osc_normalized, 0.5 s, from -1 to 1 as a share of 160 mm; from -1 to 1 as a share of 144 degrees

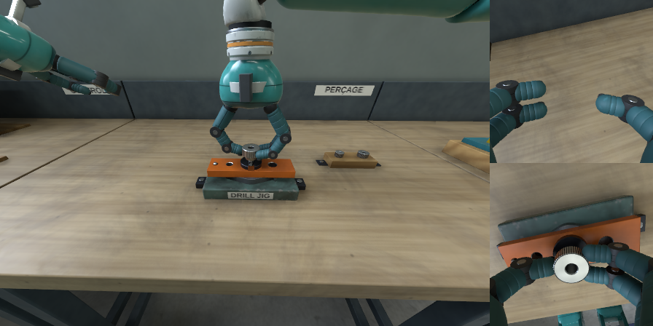R 454 -11 920, 0 -3 -100, -17 -98 3, 22, tips 0 -21 129, 12 18 130, -12 17 130. L 551 284 1016, 79 -21 -58, -32 -94 -9, 45, tips 0 32 129, 12 -31 130, -12 -30 130. Base. Head 0 32. Camera 198 0 1064, 85 0 -53, 0 -100 0

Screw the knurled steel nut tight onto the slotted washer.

[-0.001, 0.002, -0.001, 0.001, 0.000, -0.430, 0.89, 0.000, 0.001, 0.007, 0.000, 0.000, 0.000, 0.000, -0.001, -0.011, 0.000, 0.000, 0.000, 0.000, 0.000, 0.000, 0.27, 0.000, 0.000, 0.000, 0.000, 0.000, 0.000, 0.000, 0.000, 0.000, 0.000, 0.000, 0.000, 0.000, 0.000]
